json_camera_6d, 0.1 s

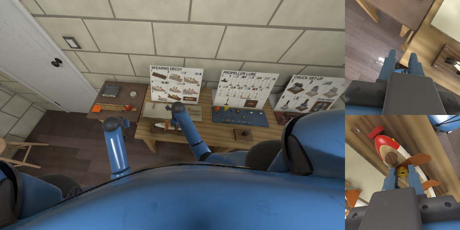R 30 68 841, 0 48 88, -55 73 -40, 23. L -314 65 771, -10 9 99, 97 -22 12, 28. Camera 863, 0 -49 -87
{"right": {"position": [0.030, 0.068, 0.841], "rotation": [0.835, 0.482, -0.266, -0.550, 0.732, -0.402], "gripper": 0.023}, "left": {"position": [-0.314, 0.065, 0.771], "rotation": [-0.227, -0.972, 0.060, 0.968, -0.219, 0.119], "gripper": 0.028}}

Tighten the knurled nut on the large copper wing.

{"right": {"position": [0.030, 0.068, 0.842], "rotation": [0.997, 0.066, -0.035, -0.074, 0.874, -0.481], "gripper": 0.023}, "left": {"position": [-0.314, 0.065, 0.772], "rotation": [-0.227, -0.972, 0.061, 0.968, -0.219, 0.119], "gripper": 0.028}}
